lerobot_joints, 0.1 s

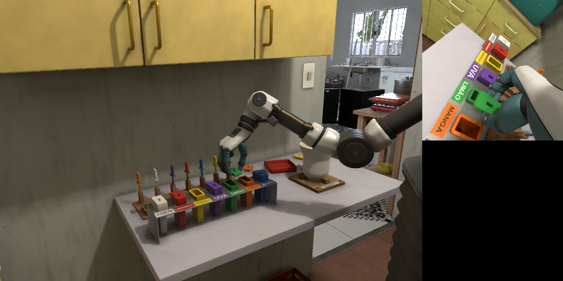R joints 43 -1 77 27 -92 -41, 613 -142 138, 1 2 -100, 65 76 2, 26, tips 15 24 124, 24 65 125, 6 65 125, -10 42 56, -22 42 51. Torso joints 386. Base. Camera 333 747 517, 36 -89 -28, -93 -36 -3
{"j1.pos": 43.5, "j2.pos": -0.5, "j3.pos": 77.3, "j4.pos": 27.5, "j5.pos": -92.5, "j6.pos": -41.2, "grip.pos": 27, "thumb_x.pos": 15.1, "thumb_y.pos": 24.2, "thumb_z.pos": 124.2, "index_x.pos": 23.6, "index_y.pos": 65.3, "index_z.pos": 125.2, "middle_x.pos": 6.4, "middle_y.pos": 64.8, "middle_z.pos": 125.4, "ring_x.pos": -10.0, "ring_y.pos": 42.2, "ring_z.pos": 56.1, "little_x.pos": -21.9, "little_y.pos": 41.9, "little_z.pos": 50.9, "t1.pos": 385.6, "forward.pos": 0.0, "left.pos": 0.0, "turn_left.pos": 0.0}

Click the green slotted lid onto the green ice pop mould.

{"j1.pos": 43.8, "j2.pos": -2.8, "j3.pos": 74.1, "j4.pos": 25.6, "j5.pos": -89.8, "j6.pos": -42.7, "grip.pos": 11, "thumb_x.pos": 18.2, "thumb_y.pos": 59.5, "thumb_z.pos": 110.0, "index_x.pos": 21.3, "index_y.pos": 47.6, "index_z.pos": 119.2, "middle_x.pos": 5.3, "middle_y.pos": 46.1, "middle_z.pos": 117.2, "ring_x.pos": -10.5, "ring_y.pos": 41.7, "ring_z.pos": 56.7, "little_x.pos": -21.5, "little_y.pos": 41.9, "little_z.pos": 50.7, "t1.pos": 385.6, "forward.pos": 0.0, "left.pos": 0.1, "turn_left.pos": 0.0}
